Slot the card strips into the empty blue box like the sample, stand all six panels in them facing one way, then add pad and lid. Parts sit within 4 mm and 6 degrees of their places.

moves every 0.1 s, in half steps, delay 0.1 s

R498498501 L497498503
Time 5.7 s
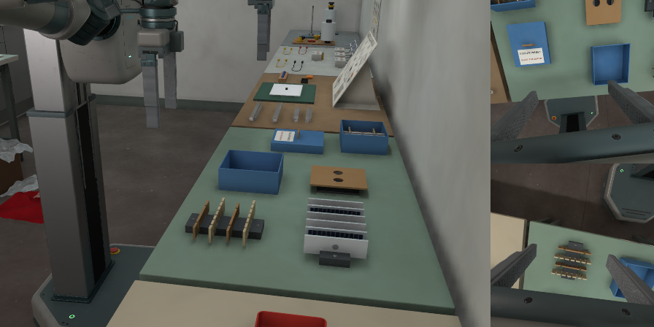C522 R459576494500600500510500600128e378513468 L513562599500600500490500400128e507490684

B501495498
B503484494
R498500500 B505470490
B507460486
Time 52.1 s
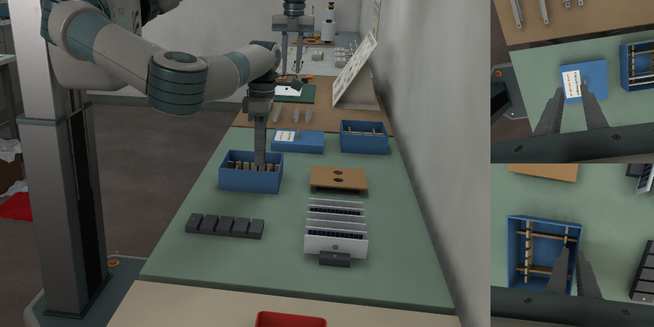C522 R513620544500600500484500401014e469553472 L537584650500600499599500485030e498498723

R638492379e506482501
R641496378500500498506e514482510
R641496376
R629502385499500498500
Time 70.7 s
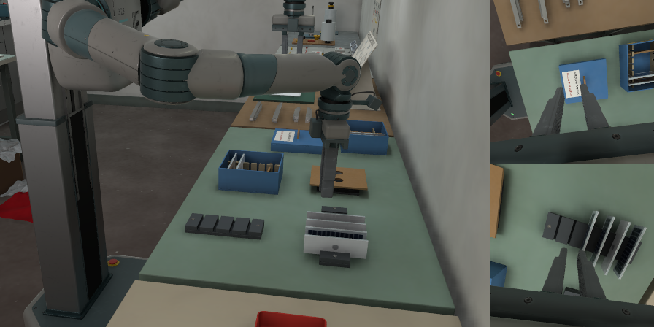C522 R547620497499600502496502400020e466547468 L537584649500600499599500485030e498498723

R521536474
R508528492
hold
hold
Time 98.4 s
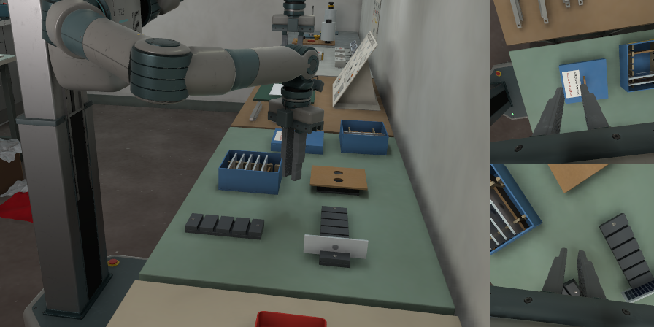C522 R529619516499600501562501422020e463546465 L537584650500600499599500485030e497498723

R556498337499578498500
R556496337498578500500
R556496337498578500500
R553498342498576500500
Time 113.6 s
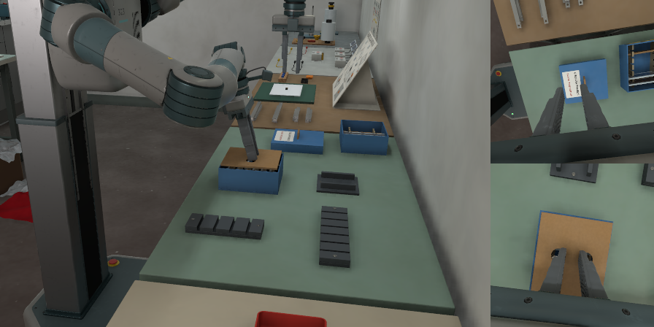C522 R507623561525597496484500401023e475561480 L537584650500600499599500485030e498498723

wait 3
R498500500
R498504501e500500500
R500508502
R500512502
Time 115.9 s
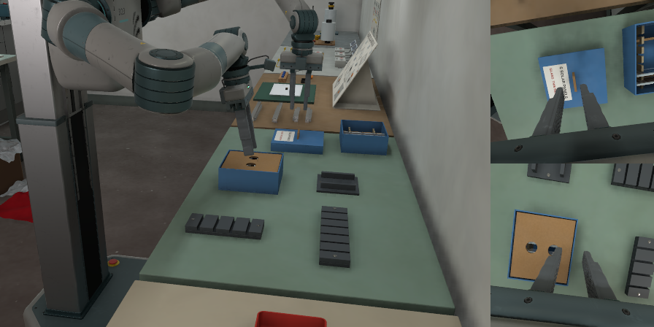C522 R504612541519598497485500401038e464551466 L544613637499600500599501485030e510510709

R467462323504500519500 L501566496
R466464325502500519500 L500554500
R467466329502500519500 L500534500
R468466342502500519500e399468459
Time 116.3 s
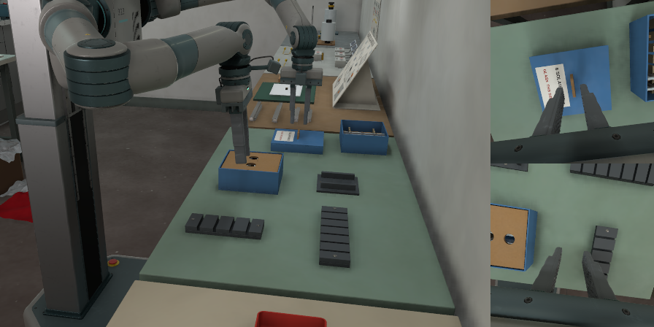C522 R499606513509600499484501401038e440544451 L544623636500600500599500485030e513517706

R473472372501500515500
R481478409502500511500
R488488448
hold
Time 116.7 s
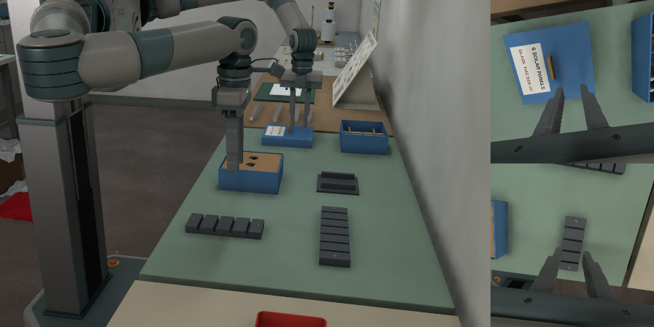C522 R495602494501600501484501401038e426540445 L544625636500600500599500485030e513518705

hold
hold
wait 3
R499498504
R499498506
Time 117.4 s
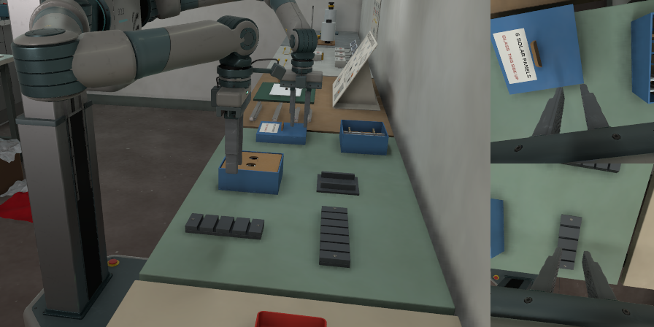C522 R495602491500600501484500401038e424540445 L544625636500600500599500485030e513518705

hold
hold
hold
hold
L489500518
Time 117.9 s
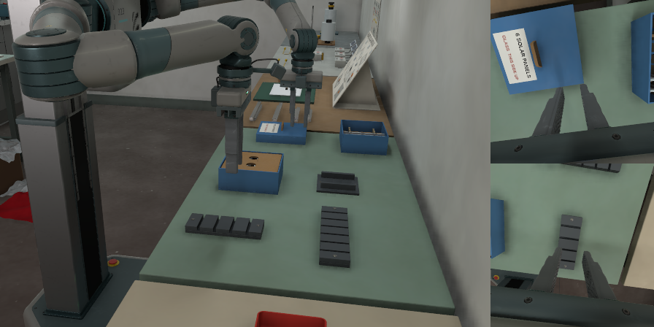C522 R495602492500600500484500401038e424540445 L544625636500600500599500485030e513518705

L478500540
L456500578500498500500
L439502607e449516607
L439512609e447528607
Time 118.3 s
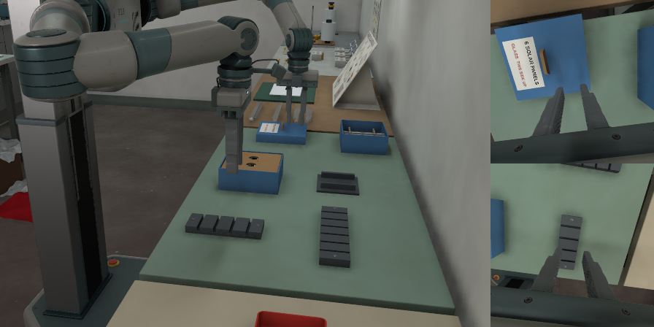C522 R495602492500600501484501401038e424540445 L541625643500600500599500485030e511518710

L447522590
L467534558
L483540529
L493532511
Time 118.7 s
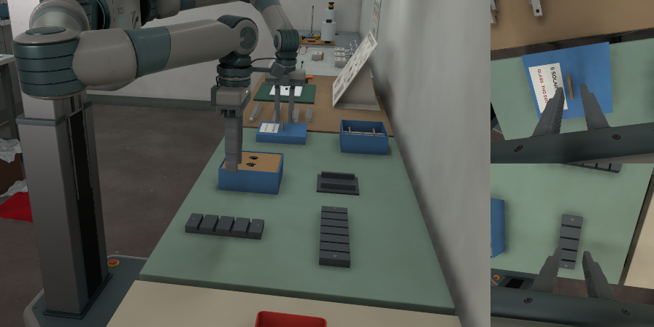C522 R495602492500600500484500401038e424539445 L533629656500600500599500486030e503522726

L497520503500498500470
hold
hold
R498496501 L498500501500500500500
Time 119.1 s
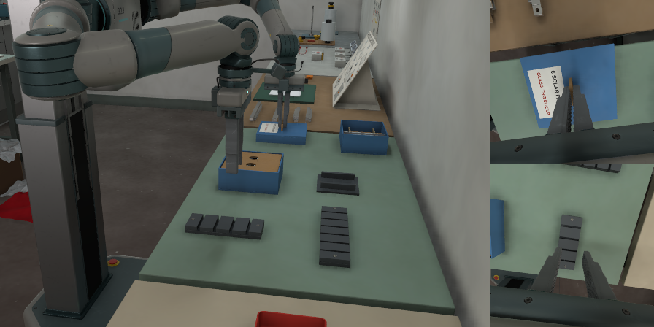C522 R495602492500600500484500401038e424539445 L533632657500600500599500486005e503525726

L498498501
L498484501
L498464501
L498426500
L497394495e486446505
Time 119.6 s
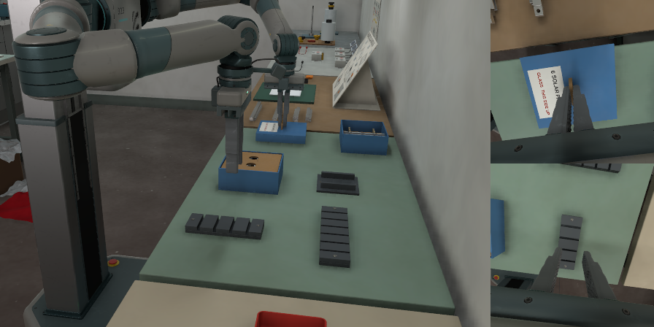C522 R495602492500600500484500401038e424539445 L533630657500600500599500486005e503524727

L489388462e500440482
L475404424e520442449
L463438382e544456412
L457468356500502500500e559472383
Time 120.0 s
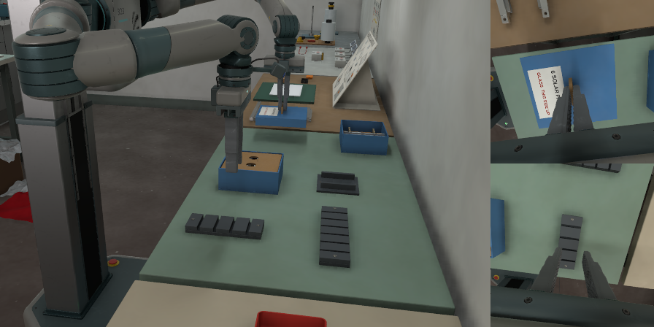C522 R495602492500600500484500401038e424540445 L531615652500600500599500486005e502515726

L452486342e564484363
L449496337e561488352
L449498335
L447498335
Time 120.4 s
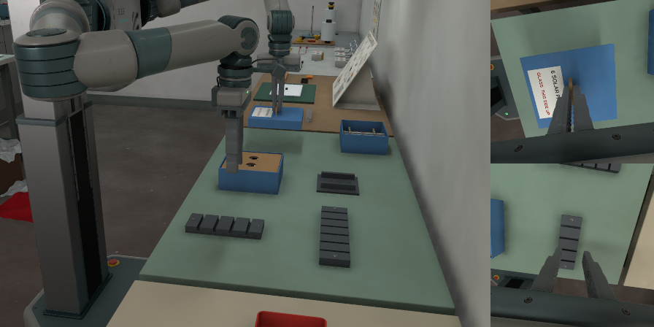C522 R495602492500600500484500401038e424540445 L525611629500600501599500485005e511511706

L447498335
L447498335e527506336
L449498335498502500500e518506333
L449498335e508508333
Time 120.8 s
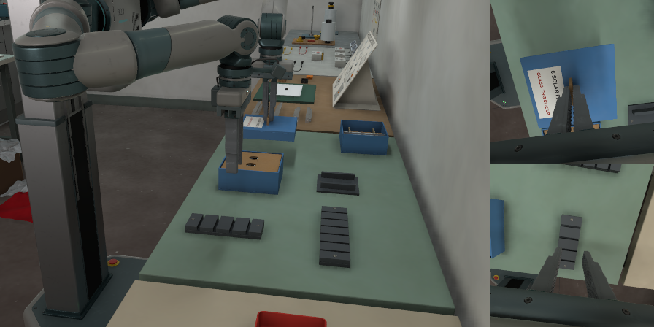C522 R495602492500600500484500401038e424540445 L517611603500600501599500485005e518511681

L449498344e499512341
L452500357e492514356
L464506386
L472512419
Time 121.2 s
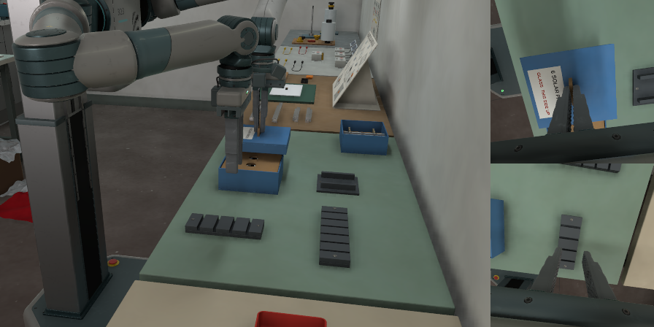C522 R495602492500600500484500401038e424540445 L510611577500600501599500484005e518511655

L485520453
L491524477
L496520493
hold
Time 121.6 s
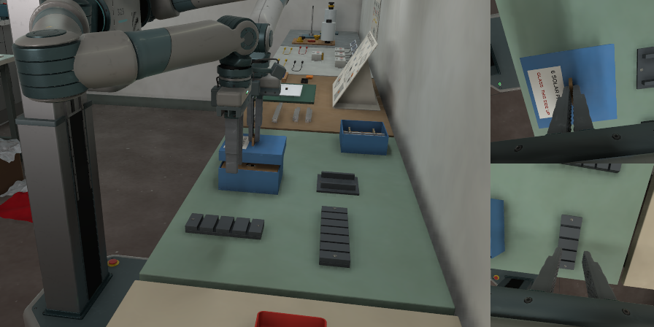C522 R495602492500600500484500401038e424540445 L507614566500600500599500484005e517515645

hold
hold
hold
L498498500
L499498498
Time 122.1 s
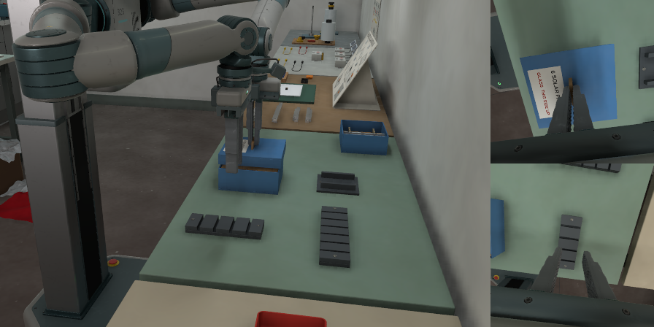C522 R495602492500600501484500401038e424540445 L507616566500600500599500484005e517515644

L498500493
L496500491
L497500489
L497500489
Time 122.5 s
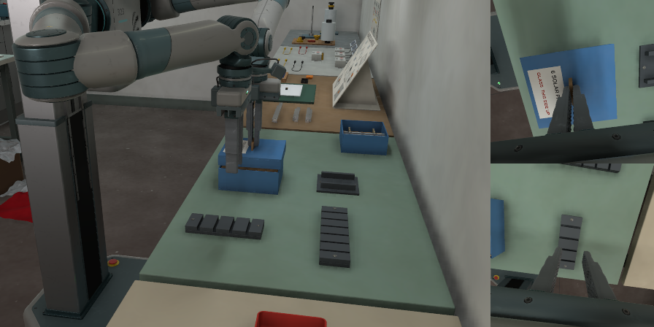C522 R495602492500600500484500401038e424540445 L506616565500600500599500484005e517516643

L495500488
L495500488
L495500488
L497502489
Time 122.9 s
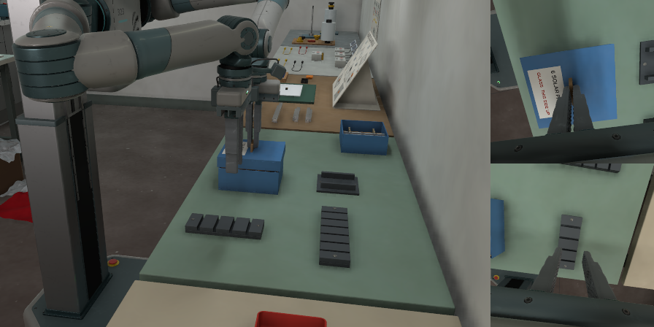C522 R495602492500600500484500401038e424540445 L506616563500600500599500484005e517516641

L498504491
L497508495500502500500
L499510498
L498512501
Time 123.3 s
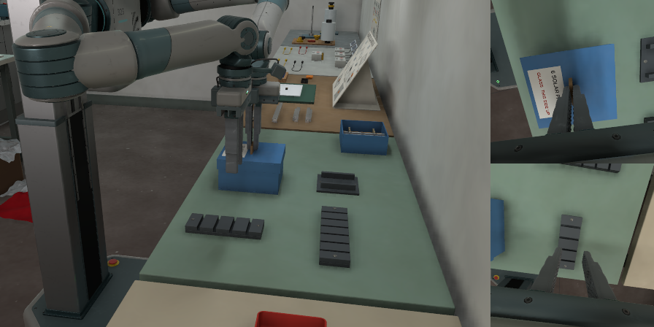C522 R495602492500600500484500401038e424540445 L506617561500600500599500484005e517517640

L498512501
L498512501
L498512501
L500512502
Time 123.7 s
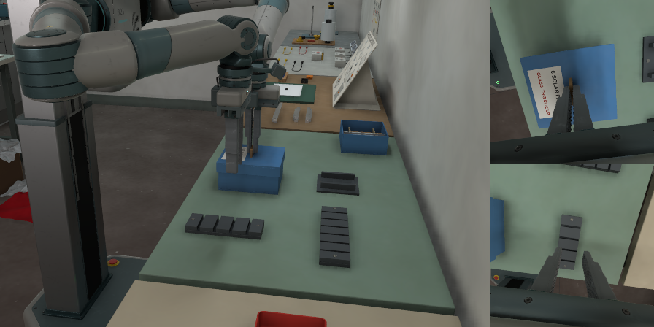C522 R495602492500600500484500401038e424540445 L506620561500600500599500484005e517519639

L500514502
L500514502
L497512503
L497510503
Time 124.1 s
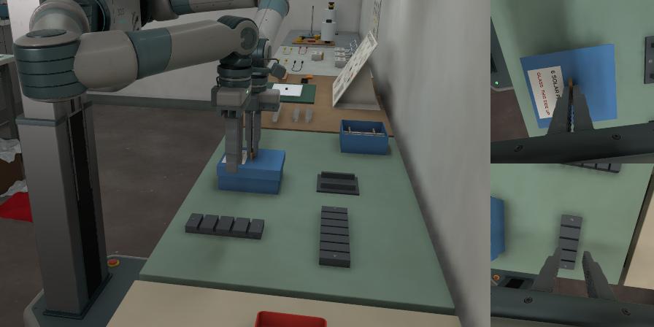C522 R495602492500600500484500401038e424540445 L506622561500600500599500484005e517521638

hold
L498504501
hold
hold
L500498502
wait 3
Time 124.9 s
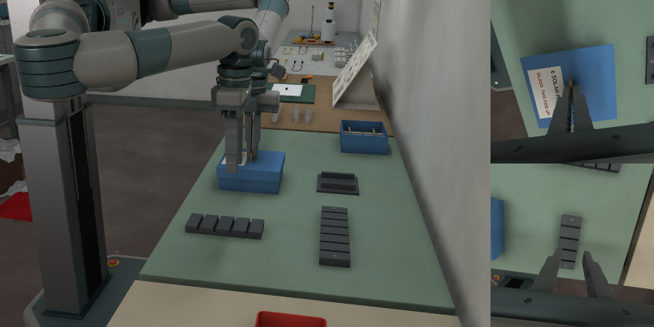C522 R495602492500600501484500401038e424540445 L506623561500600500599500484005e517521639

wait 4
L498498501500500500525
hold
hold
hold
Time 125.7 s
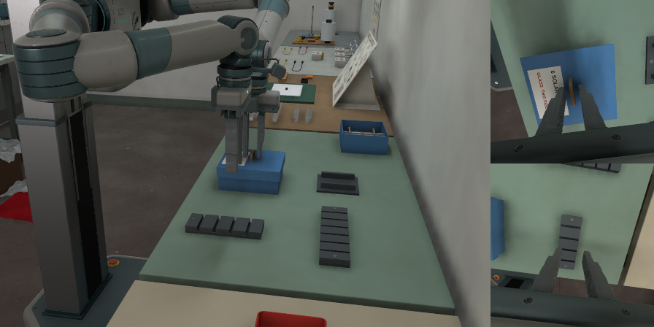C522 R495602492500600500484500401038e424540445 L506623561500600500599500484030e517521639

L497494503
L497478503
L498458510
L497430536
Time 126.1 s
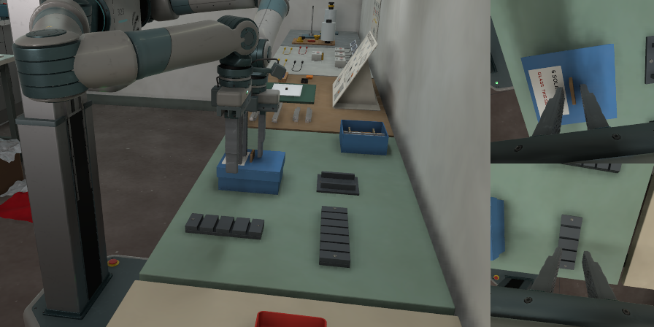C522 R495602492500600501484500401038e424540445 L506620561500600500599500484030e517520639

L494414568
L491408605
L489414631
L489422639e497438633
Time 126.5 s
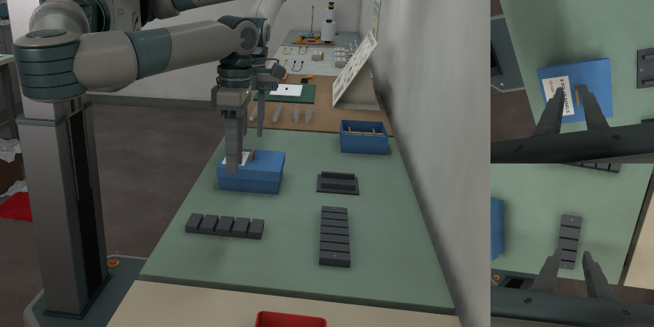C522 R495602492500600501484501401038e424540445 L505609571500600500599500483030e518512648

L488432633e491446623
L489448604
L492464574
L494480544
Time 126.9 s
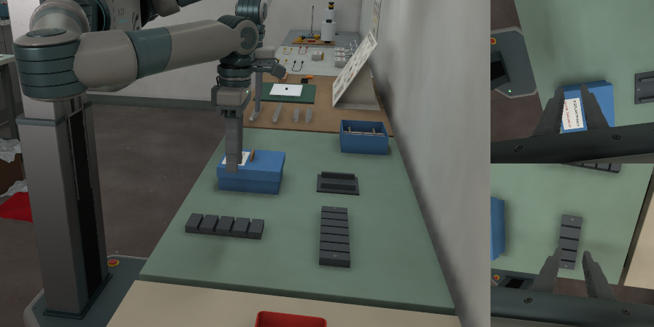C522 R495602492500600501484500401038e424540445 L504598592500600499599499483030e516502671

hold
hold
hold
hold
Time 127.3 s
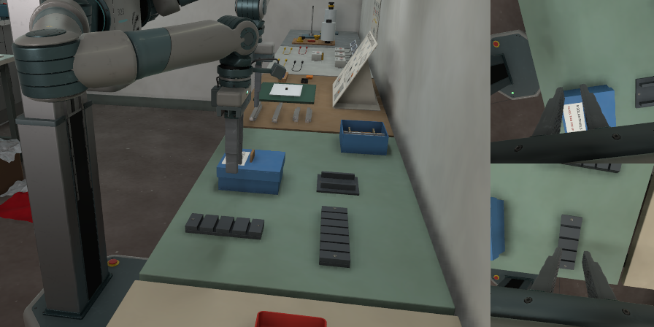C522 R495602492500600501484501401038e424540445 L503597594500600500599500484030e516501674

hold
hold
hold
hold
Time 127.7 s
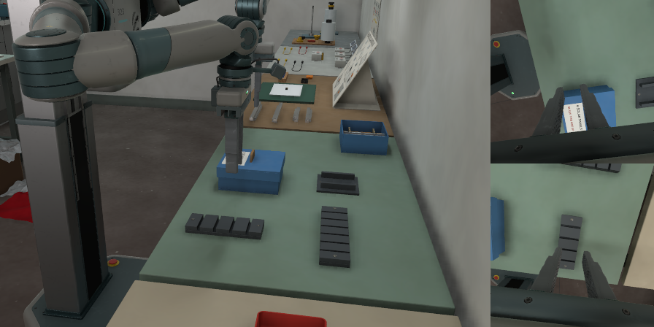C522 R495602492500600500484500401038e424540445 L503597594500600500599500484030e516501674

hold
hold
